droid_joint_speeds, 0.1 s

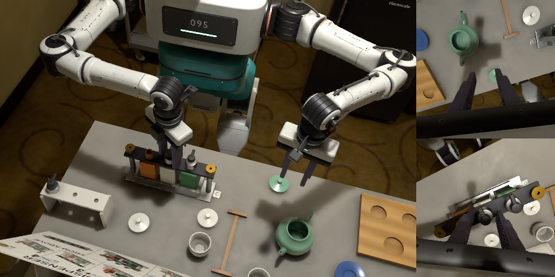R joints 92 14 -85 93 -87 95 115, 430 -9 136, 0 0 -100, 58 81 0, 46. L joints 101 62 -88 104 98 -100 -151, 440 320 182, 0 0 -100, -24 -97 0, 42. Torso joints 328. Base. Camera 1049 179 1110, -58 -8 -81, -21 98 5

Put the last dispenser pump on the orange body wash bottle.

[0.16, -0.02, 0.12, -0.05, 0.16, 0.15, 0.00, 0.64, 0.00, 0.01, 0.00, 0.01, 0.00, 0.00, 0.00, 0.67, 0.002, 0.000, 0.000, 0.00]
